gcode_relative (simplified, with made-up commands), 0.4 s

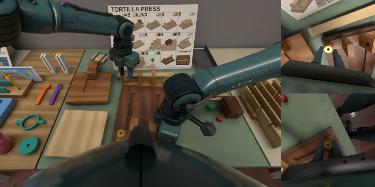R 283 -82 79, 0 0 -100, -95 32 0, 27. L 549 63 83, -1 1 -100, -51 -86 0, 32. Base. Head 0 51. Camera 105 0 503, 63 0 -78, 0 -100 0

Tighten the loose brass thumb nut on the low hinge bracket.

T1 G91 G1 X0.0 Y0.0 Z-8.2 A0.0 B0.0 C0.0 S0.4
T2 G91 G1 X-0.2 Y0.2 Z-7.4 A0.0 B-0.4 C43.8 S31.7
